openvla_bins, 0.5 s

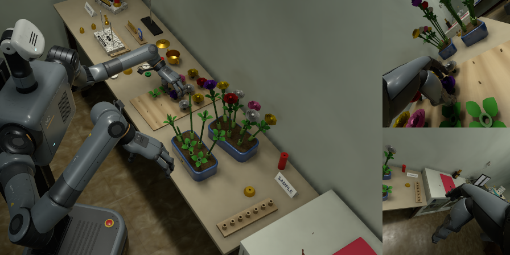R -119 103 1328, -1 65 76, 98 15 -12, 96, tips 17 -13 122, 29 106 123, 6 107 125, -18 107 121. L -80 -162 2159, 24 77 59, -76 -23 61, 61, tips 17 -8 123, 27 -85 125, 6 -86 125, -13 -40 67. Base. Camera 2333, 1 -65 -76

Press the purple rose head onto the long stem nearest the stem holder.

128 128 128 128 128 128 255 128 128 128 128 128 128 128 128 128 128 128 128 128 129 128 128 128 128 136 128 124 128 128 131 128 128 132 128 128 128 128 128 128 128
